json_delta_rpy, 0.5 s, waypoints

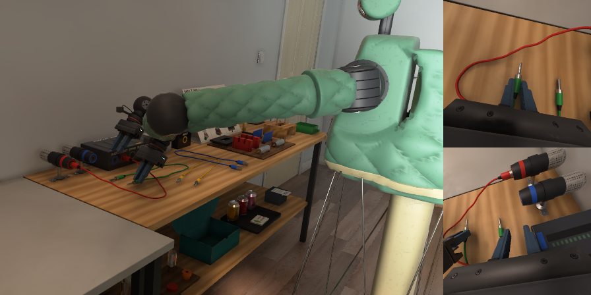R 944 263 101, 10 65 -75, 99 -15 0, 27. L 778 333 36, 14 57 -81, 98 -18 4, 13. Camera -132 1513 607, 43 -86 -28, -88 -46 9

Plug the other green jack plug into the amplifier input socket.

{"right": {"position": {"x": -57.4, "y": 41.3, "z": -29.7}, "rotation": {"roll": 1.1, "pitch": -0.4, "yaw": 0.2}}, "left": {"position": {"x": -57.2, "y": 28.3, "z": 5.5}, "rotation": {"roll": -0.6, "pitch": -2.3, "yaw": 0.3}, "grip": 0.00}}
